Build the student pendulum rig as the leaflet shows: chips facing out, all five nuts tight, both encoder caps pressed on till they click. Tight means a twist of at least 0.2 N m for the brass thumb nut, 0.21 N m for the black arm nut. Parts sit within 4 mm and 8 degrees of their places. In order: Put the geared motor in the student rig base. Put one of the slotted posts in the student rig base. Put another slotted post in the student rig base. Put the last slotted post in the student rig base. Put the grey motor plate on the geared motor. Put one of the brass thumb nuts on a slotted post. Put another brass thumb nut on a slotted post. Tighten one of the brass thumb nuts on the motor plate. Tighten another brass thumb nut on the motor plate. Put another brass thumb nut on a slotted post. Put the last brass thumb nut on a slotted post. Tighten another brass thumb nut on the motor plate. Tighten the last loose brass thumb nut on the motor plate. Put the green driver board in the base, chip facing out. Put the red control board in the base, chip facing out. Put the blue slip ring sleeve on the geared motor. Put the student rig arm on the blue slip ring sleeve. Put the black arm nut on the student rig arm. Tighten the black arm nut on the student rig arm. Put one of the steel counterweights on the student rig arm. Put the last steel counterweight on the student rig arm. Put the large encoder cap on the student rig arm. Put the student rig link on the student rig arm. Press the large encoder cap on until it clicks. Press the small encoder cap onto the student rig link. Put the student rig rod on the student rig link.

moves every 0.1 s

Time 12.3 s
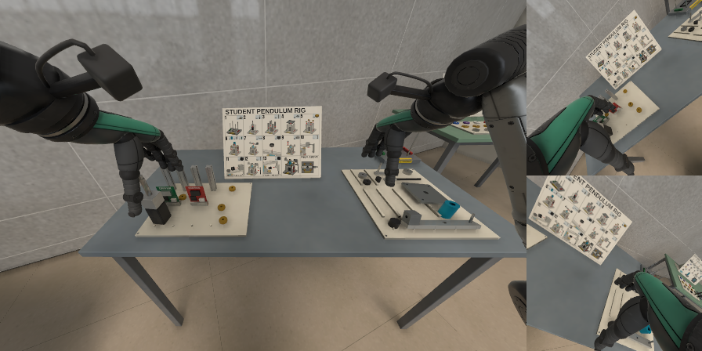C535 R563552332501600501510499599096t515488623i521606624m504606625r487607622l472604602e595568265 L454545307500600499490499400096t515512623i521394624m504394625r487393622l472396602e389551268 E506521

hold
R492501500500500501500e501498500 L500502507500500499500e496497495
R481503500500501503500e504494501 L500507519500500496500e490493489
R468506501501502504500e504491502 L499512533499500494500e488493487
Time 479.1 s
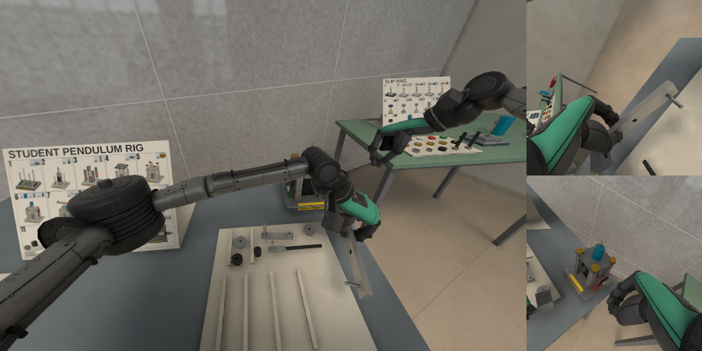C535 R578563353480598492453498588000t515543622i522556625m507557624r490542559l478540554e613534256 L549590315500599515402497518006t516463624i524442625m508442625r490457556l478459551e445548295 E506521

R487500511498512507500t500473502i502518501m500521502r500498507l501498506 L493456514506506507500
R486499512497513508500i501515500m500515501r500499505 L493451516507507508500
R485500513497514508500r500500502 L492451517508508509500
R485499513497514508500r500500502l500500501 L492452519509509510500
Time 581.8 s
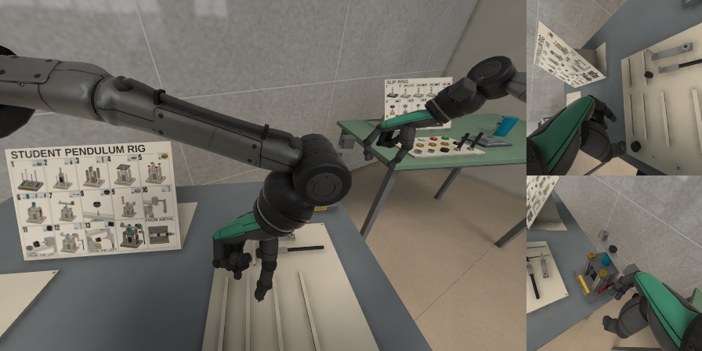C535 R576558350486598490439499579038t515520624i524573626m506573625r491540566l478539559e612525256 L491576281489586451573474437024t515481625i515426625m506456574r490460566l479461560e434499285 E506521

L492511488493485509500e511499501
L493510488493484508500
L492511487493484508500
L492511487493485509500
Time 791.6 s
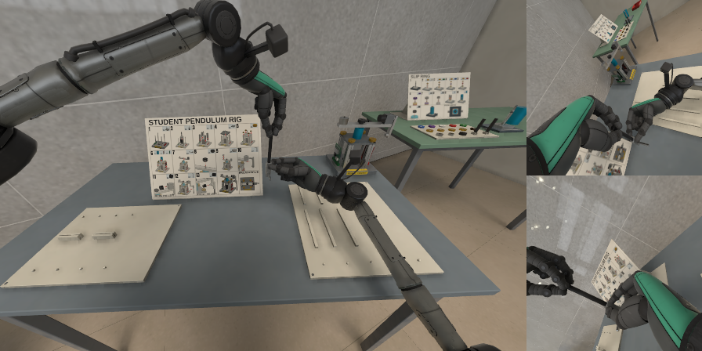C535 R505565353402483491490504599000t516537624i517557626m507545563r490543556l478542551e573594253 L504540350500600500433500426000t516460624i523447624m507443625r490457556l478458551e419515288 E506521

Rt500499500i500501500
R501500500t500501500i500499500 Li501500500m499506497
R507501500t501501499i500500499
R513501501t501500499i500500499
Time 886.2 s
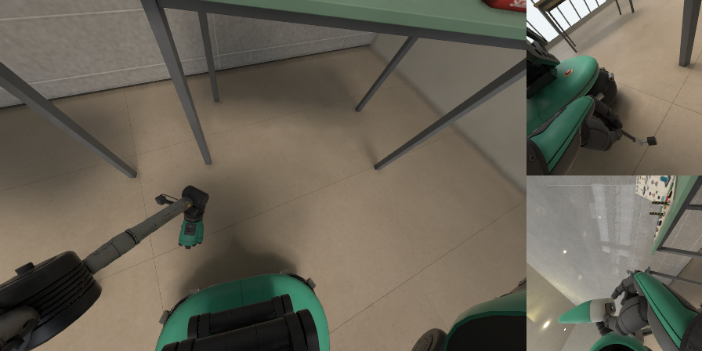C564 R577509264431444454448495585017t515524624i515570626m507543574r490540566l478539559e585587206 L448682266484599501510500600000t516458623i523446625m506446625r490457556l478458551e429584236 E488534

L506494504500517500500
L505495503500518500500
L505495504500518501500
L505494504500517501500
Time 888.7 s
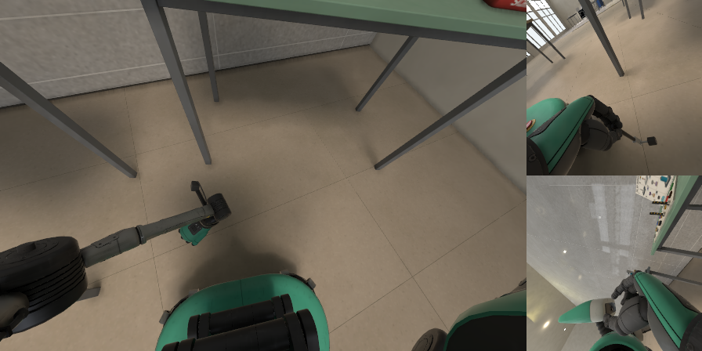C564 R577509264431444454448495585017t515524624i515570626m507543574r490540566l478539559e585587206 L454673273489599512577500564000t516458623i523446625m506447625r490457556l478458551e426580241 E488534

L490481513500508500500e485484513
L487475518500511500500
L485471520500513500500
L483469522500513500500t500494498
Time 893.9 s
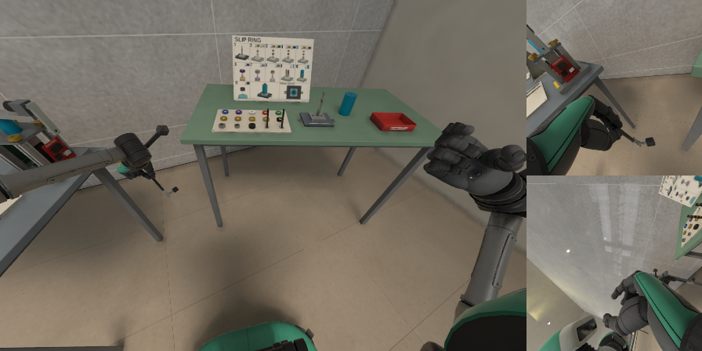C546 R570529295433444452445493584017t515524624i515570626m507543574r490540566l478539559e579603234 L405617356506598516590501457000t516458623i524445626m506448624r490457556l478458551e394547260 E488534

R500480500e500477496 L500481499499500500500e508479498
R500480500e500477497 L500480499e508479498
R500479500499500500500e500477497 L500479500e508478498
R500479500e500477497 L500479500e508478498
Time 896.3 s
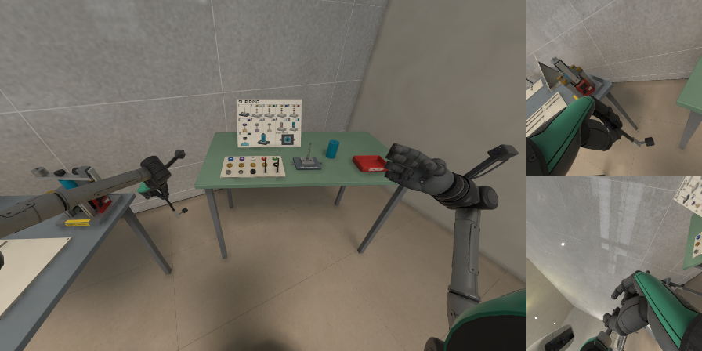C538 R565540315426457448446492584017t515524624i515570626m507543574r490540566l478539559e580604250 L408621369506599515591501458000t516457623i524445626m506449624r490457556l478458551e403550272 E488534

R492503516512501487500 L524470499
R492503518513502486500 L526469499
R491503518514502486500 L526469499
R491503517514502486500 L525469499t500493498i499505498
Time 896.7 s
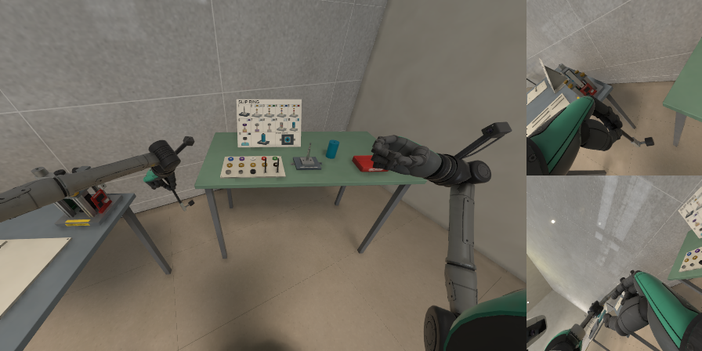C538 R561542322419483443445487582017t515524624i515570626m507543574r490540566l478539559e585599261 L418608369506599515591501458000t516457623i524445626m506449624r490457556l478458551e403545273 E488534

R491503517514502486500 L525469499t499495498
R490503517514502485500 L525469499
R490503516513502486500 L526469499
R490503516513502486500e512485514 L525468499
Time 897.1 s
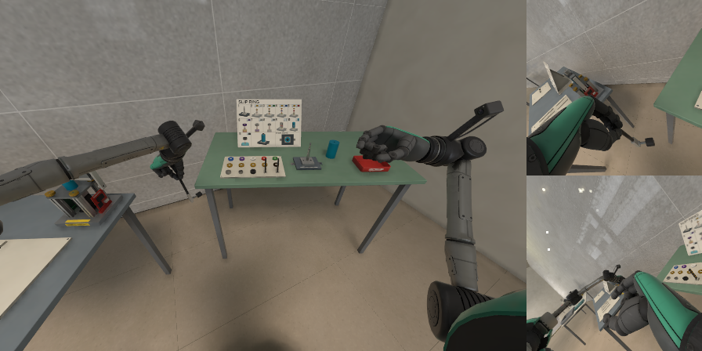C538 R557545329418511445443482580017t515524624i515570626m507543574r490540566l478539559e589593269 L429595368506599515591501458000t516457623i524445626m506449624r490457556l478458551e406540276 E488534

R490503516514502486500e518482510 L525469499
R490503516514502486500e517482509 L526469499
R490503516514502486500 L526469499
R490503516514503486500 L525470499
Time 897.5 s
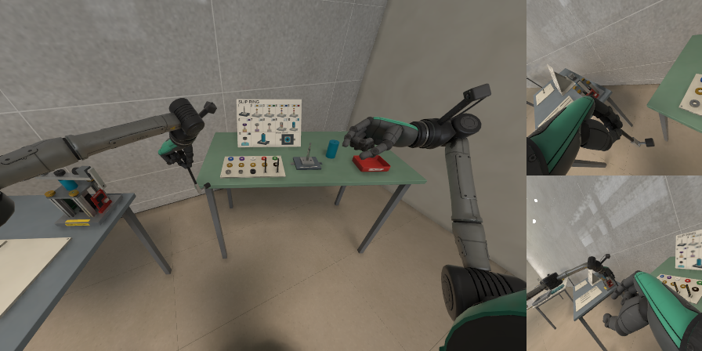C538 R552548337422539452441478577017t515524624i515570626m507543574r490540566l478539559e595585274 L440582368506599515591501458000t516457623i524445626m506449624r490457556l478458551e410534279 E488534

R489504516513503486500 L525469499
R489504516513502486500 L525469499
R489504516514502486500 L525469499
R489504515514502486500 L525469498
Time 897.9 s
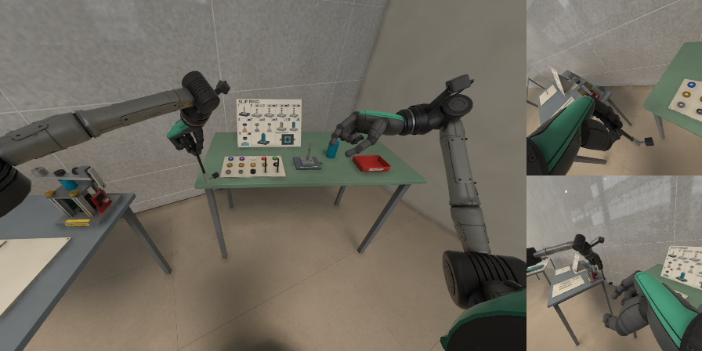C538 R548551344431563464438475575017t515524624i515570626m507543574r490540566l478539559e596580279 L451569368506599515591501458000t516457623i524445626m506449624r490457556l478458551e417528281 E488534

R489504515514502486500 L526469498
R488504515514502487500 L525469499500501500500
R488504515514502487500 L525470499
R490504513512502488500 L522474499
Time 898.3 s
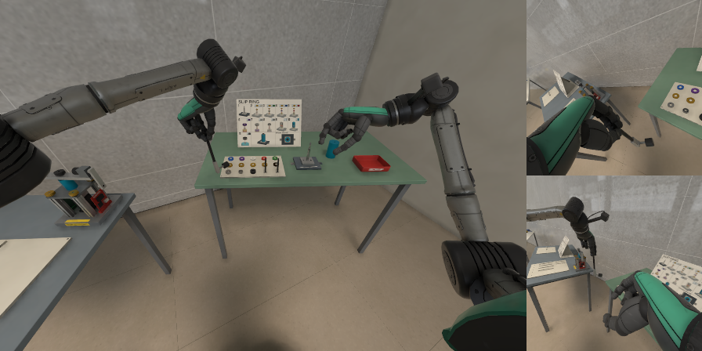C538 R544553351445581480434474571017t515524624i515570626m507543574r490540566l478539559e596576282 L461556367506599515590501457000t516457623i524445626m506449624r490457556l478458551e426522284 E488534

R492503510510502490500 L518478499
R494502507507501493500 L513484499
R495501505506500495500 L509488499
R497501503503500497500 L505493499
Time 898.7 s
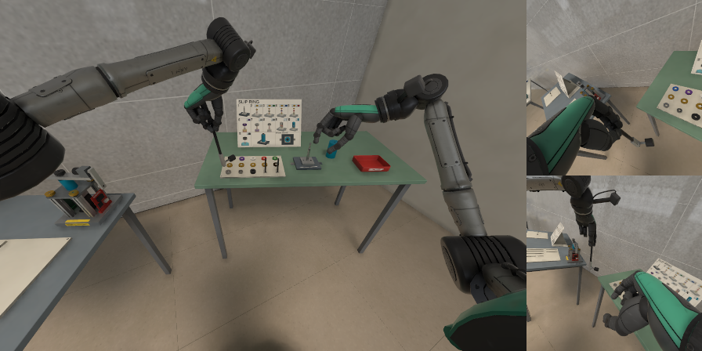C538 R542555355454588489432473569017t515524624i515570626m507543574r490540566l478539559e596574284 L466550367506599515590501457000t516457623i524445626m506449624r490457556l478458551e432519284 E488534

L502497500
hold
hold
hold
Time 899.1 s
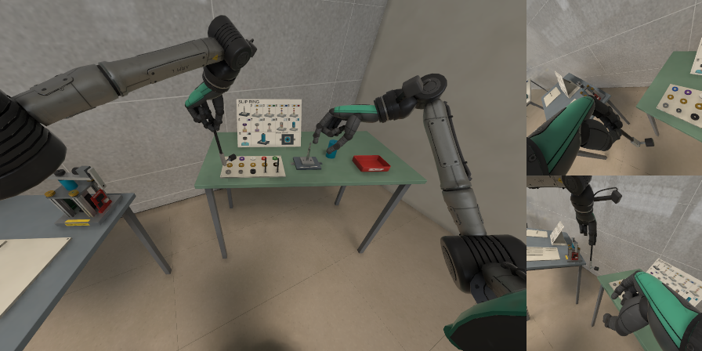C538 R542555355454588489432474569017t515524624i515570626m507543574r490540566l478539559e596574284 L466550367506599515590501457000t516457623i524445626m506449624r490457556l478458551e432518284 E488534

B502502505
B506505514
L498500500500500499500 B511509525
B516513535
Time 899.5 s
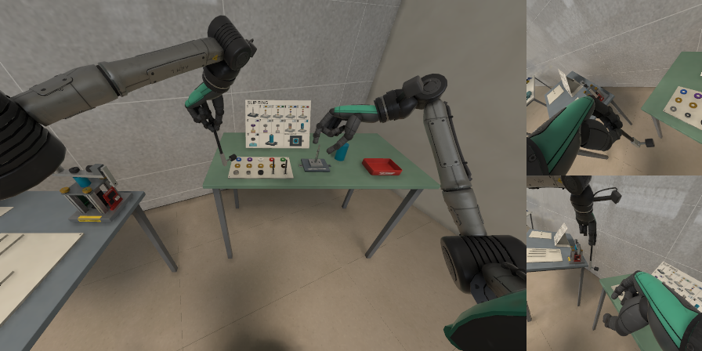C538 R542555355454588489433473569017t515524624i515570626m507543574r490540566l478539559e597574282 L466550367506599515590501457000t516457623i524445626m506449624r490457556l478458551e433518285 E488534

B520517544
B523520553
B526523561
B529526568
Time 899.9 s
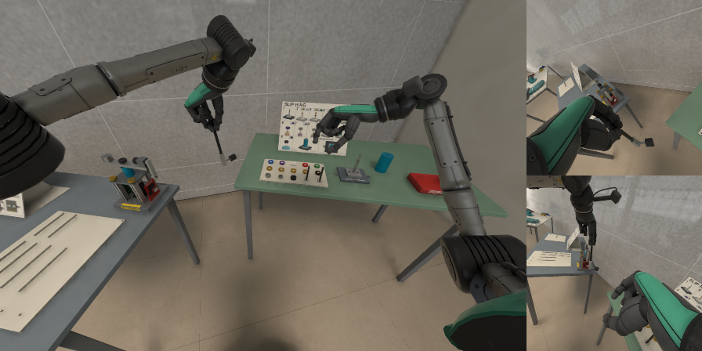C538 R542555355454588489432473569017t515524624i515570626m507543574r490540566l478539559e599574280 L466550367507599515590500457000t516457623i524445626m506449624r490457556l478458551e435518285 E488534

B532529573
B533531577
B534532580
B535532582
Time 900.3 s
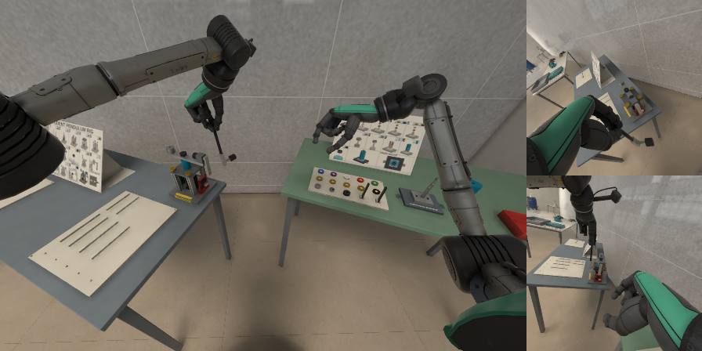C539 R542555355454588488432474569017t515524624i515570626m507543574r490540566l478539559e600574279 L466550367507599514590500457000t516457623i524445626m506449624r490457556l478458551e436518284 E488534

B535532583
B535532581
B534531578
B532529574
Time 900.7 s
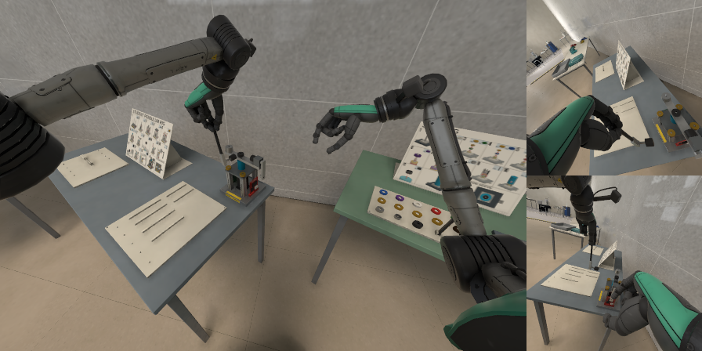C539 R542555355454588488432474569017t515524624i515570626m507543574r490540566l478539559e600574279 L466550367507599514590500457000t516457623i524445626m506449624r490457556l478458551e436518284 E488534

B529527570
B527524563
B524521555
B520517546
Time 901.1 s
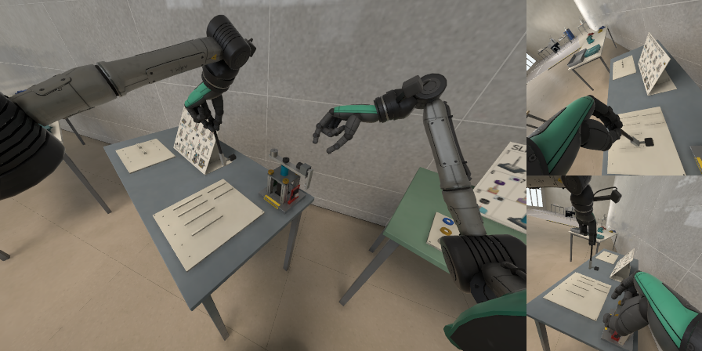C538 R542555355454588488432474569017t515524624i515570626m507543574r490540566l478539559e599574281 L466550367507599515590500457000t516457623i524445626m506449624r490457556l478458551e435518284 E488534

B516514537
B512510527
B508506517
hold
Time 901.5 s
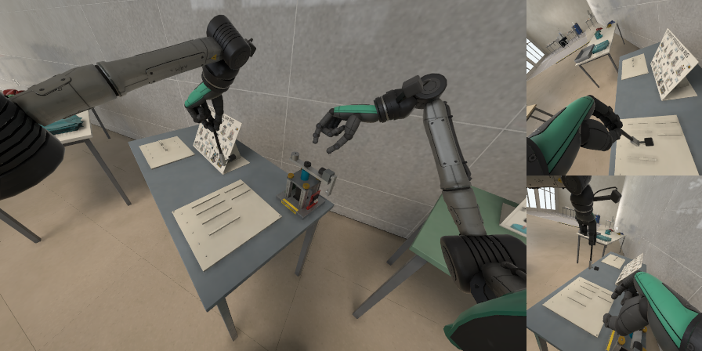C538 R542555355454588488432474569017t515524624i515570626m507543574r490540566l478539559e597574283 L466550367507599515590500457000t516457623i524445626m506449624r490457556l478458551e433518284 E488534

hold
hold
R501499499
hold
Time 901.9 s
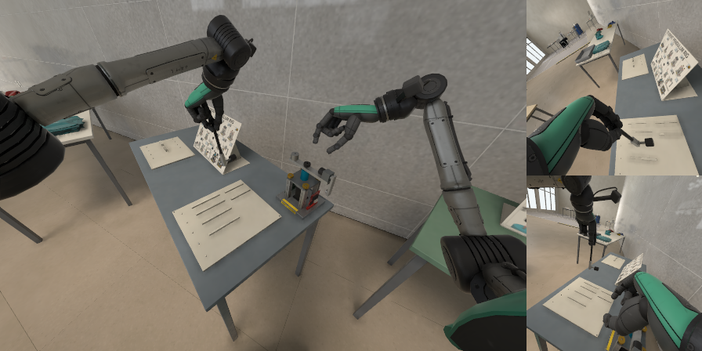C538 R542555355454588489432473569017t515524624i515570626m507543574r490540566l478539559e596574284 L466550367507599515590500457000t516457623i524445625m506449624r490457556l478458551e432518284 E488534

hold
hold
hold
hold
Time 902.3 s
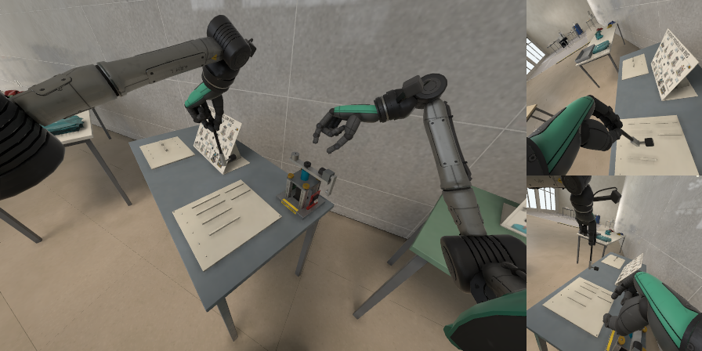C538 R542555355454588489432474569017t515524624i515570626m507543574r490540566l478539559e596574284 L466550367507599515590500457000t516457623i524445625m506449624r490457556l478458551e432518284 E488534

R499501499502500498500t500497500i500502500
R496503499504501496500
R494505498505501494500
R492507497507501492500
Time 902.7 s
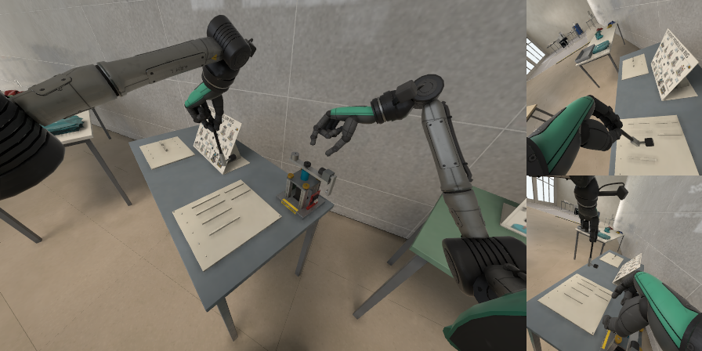C538 R541556354460591494431474568021t515521624i515572626m507544574r490540566l478539559e597575283 L466550367507599515590500457000t516457623i524445625m506449624r490457556l478458551e432518284 E488534

R489510497510501489500
R485512496511502487500
R482513496511502487500
R480513496512502487500
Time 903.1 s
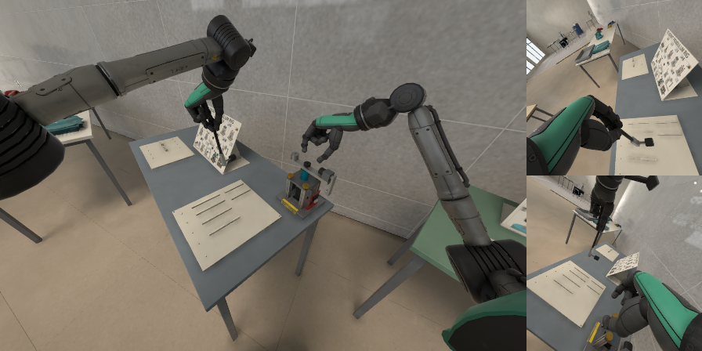C538 R535562354478597510428477566021t515521624i515572626m507544574r490540566l478539559e598575281 L466550367507599515590500457000t516457623i524445625m506449624r490457556l478458551e432518284 E488534

R478514496512502486500
R477514496512502486500
R475514496512502487500
R474514496512502487500
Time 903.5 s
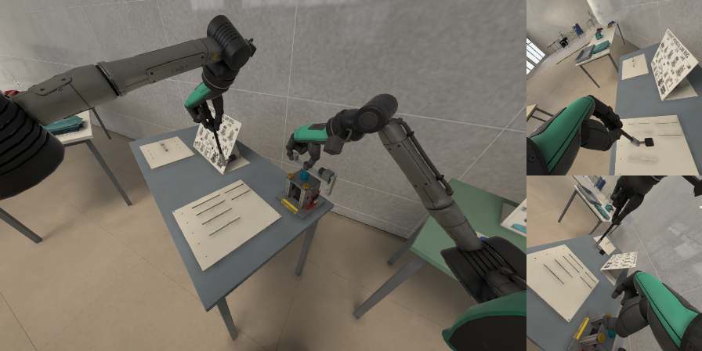C538 R525568353498596527426480564021t515521624i515572626m507544574r490540566l478539559e597576282 L466550367507599515590500457000t516457623i524445625m506449624r490457556l478458551e432518284 E488534

R472514497512502487500
R471514497512502487500
R470515497512502487500
R470515497512502487500
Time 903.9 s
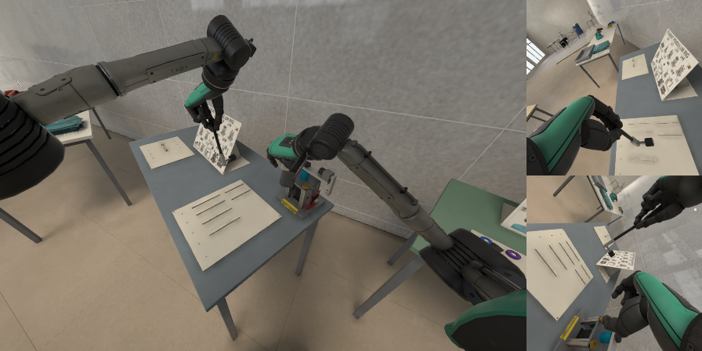C538 R514574352517588543424484563021t515521624i515572626m507544574r490540566l478539559e591577286 L466550367507599515590500457000t516457623i524445625m506449624r490457556l478458551e432518284 E488534

R470514497512502486500
R469514497512501486500
R469514498512501487500
R469514499512502487500
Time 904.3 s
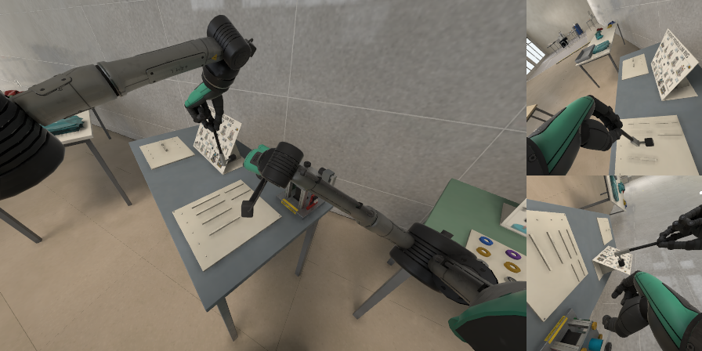C538 R501580352535574557423488563021t515521624i515572626m507544574r490540566l478539559e580580290 L466550367507599515590500457000t516457623i524445625m506449624r490457556l478458551e432518284 E488534

R469513499512502487500
R469513499512502486500
R469513499512502486500
R470513499513501487500
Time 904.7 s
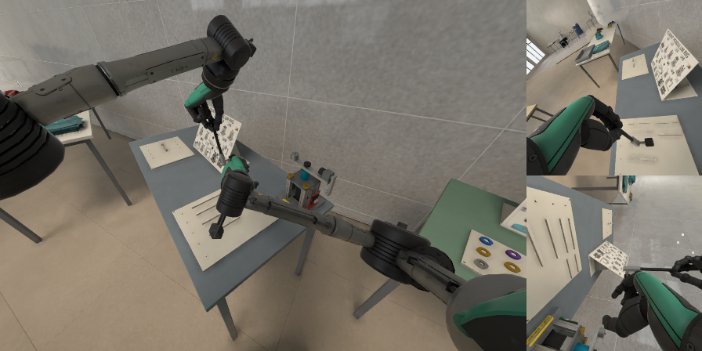C538 R489585352550555567423493564021t515521624i515572626m507544574r490540566l478539559e565581294 L466550367507599515590500457000t516457623i524445625m506449624r490457556l478458551e432518284 E488534

R471512500512501487500
R472511501512502487500
R473511501512502486500
R474510502512501486500
